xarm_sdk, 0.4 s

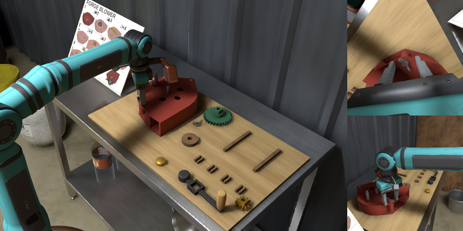R 574 183 96, 0 0 -100, 31 95 0, 54. Base. Camera 47 -880 959, 42 66 -63, 84 -54 0
arm.set_servo_cartesian([573.9, 182.7, 96.5, 180.0, 0.0, 161.9])
arm.set_gripper_position(416)
base.move(0.0, 0.0, 0.0)

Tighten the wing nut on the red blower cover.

arm.set_servo_cartesian([574.2, 182.3, 96.0, 179.9, -0.1, 161.9])
arm.set_gripper_position(141)
base.move(0.0, -0.1, 0.0)
